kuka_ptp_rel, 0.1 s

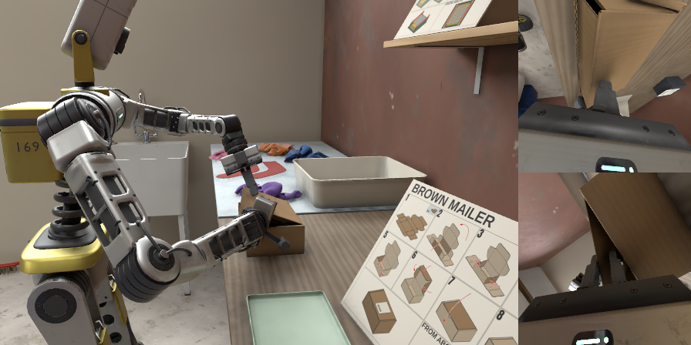R joints 28 36 -55 100 106 -16 -135, 471 5 108, 45 88 -16, -36 2 -93, 18. L joints 68 50 -75 115 73 -63 -34, 450 97 146, 28 -44 -85, 94 -6 34, 0. Torso joints 476. Base. Camera 227 -1051 484, 20 95 -23, 98 -20 0

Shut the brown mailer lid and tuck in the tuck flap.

R: PTP_REL {A1 -1.01, A2 2.73, A3 0.91, A4 2.18, A5 2.46, A6 -0.16, A7 -1.41}
R: GRIP(18.3)
L: PTP_REL {A1 0.19, A2 0.03, A3 0.12, A4 0.01, A5 0.26, A6 -0.17, A7 -0.04}
L: GRIP(0.1)
SET_torso({t1 -1.8})
